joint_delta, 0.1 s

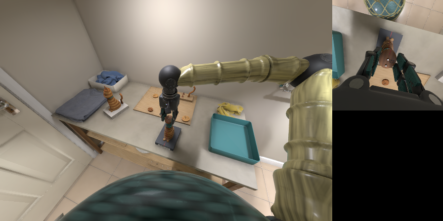R joints 105 32 86 128 103 85 -65, 503 17 212, 0 0 -100, 33 95 0, 42. Torso joints 608. Base. Head 4 46. Camera 130 5 657, 69 5 -72, 7 -100 0

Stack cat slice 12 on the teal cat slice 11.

R497500496501495497501490
